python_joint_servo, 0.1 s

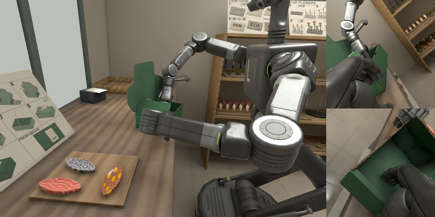R joints 113 23 -130 93 -47 32 131, 482 -43 804, 3 -11 -99, 2 99 -11, 96, tips 13 -9 124, 21 101 125, 4 104 125, -13 102 122, -28 100 105. L joints 51 59 -51 88 133 -74 -85, 435 221 822, -5 -47 -88, 7 88 -47, 54, tips 15 -13 124, 21 -81 125, 4 -82 125, -12 -79 122, -27 -84 109. Torso joints 217. Base. Camera 364 869 1167, 14 -92 -35, -99 -17 4
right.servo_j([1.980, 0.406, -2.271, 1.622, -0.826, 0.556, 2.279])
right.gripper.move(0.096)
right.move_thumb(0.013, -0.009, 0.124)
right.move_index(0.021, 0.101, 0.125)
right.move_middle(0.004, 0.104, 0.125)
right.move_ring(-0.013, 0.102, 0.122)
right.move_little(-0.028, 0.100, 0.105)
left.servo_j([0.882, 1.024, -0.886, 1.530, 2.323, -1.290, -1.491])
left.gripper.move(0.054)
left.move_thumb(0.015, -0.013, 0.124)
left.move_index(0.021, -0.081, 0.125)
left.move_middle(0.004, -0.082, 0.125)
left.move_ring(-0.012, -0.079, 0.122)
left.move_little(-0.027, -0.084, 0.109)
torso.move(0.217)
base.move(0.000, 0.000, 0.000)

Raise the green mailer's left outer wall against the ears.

right.servo_j([1.987, 0.376, -2.291, 1.617, -0.834, 0.550, 2.308])
right.gripper.move(0.079)
right.move_thumb(0.016, -0.002, 0.126)
right.move_middle(0.002, 0.102, 0.126)
right.move_ring(-0.013, 0.101, 0.121)
right.move_little(-0.028, 0.101, 0.104)
left.servo_j([0.845, 1.080, -0.896, 1.546, 2.376, -1.280, -1.548])
left.gripper.move(0.022)
left.move_thumb(0.017, -0.041, 0.119)
left.move_index(0.021, -0.067, 0.124)
left.move_middle(0.004, -0.074, 0.124)
left.move_ring(-0.013, -0.077, 0.121)
left.move_little(-0.027, -0.079, 0.109)
